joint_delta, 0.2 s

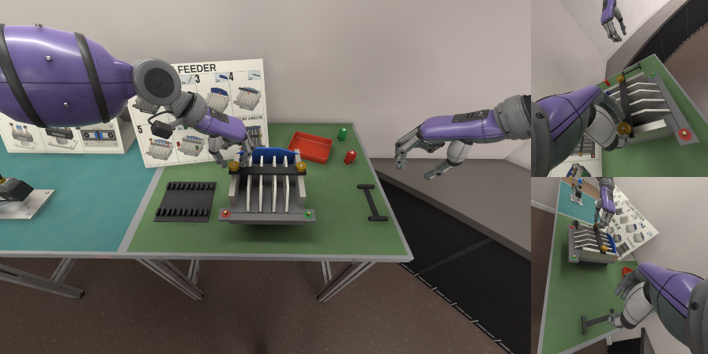R joints 146 85 -123 112 109 -54 -29, 442 -312 197, 0 0 -100, 66 75 0, 35, tips 15 21 125, 24 72 125, 6 72 125, -10 40 66. L joints 126 44 -113 101 114 -41 -30, 499 77 157, 0 1 -100, -26 96 1, 28, tips 15 -25 124, 24 -68 125, 7 -69 125, -10 -40 65. Torso joints 444. Base. Head 0 50. Camera 158 0 504, 64 0 -76, 0 -100 0

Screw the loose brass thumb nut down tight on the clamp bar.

R502500501501499498501501t500500500r500500500 L596490379578337612830501t500500500i500500500m500500500r500500501 T499 B500500500
